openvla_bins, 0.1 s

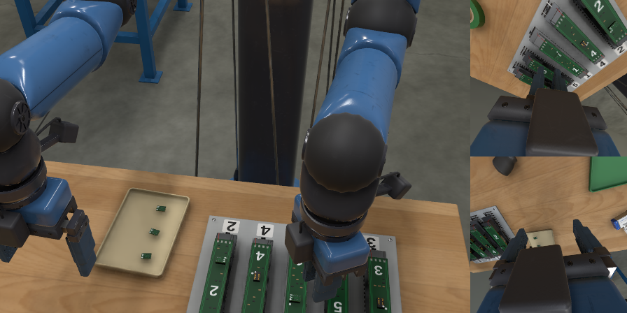R -232 121 637, 1 72 70, -98 -14 15, 94. L 105 155 643, 1 71 70, -30 -67 68, 20. Camera 1519, -1 -72 -70

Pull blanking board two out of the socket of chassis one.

128 128 128 128 128 128 255 123 129 133 128 138 138 55
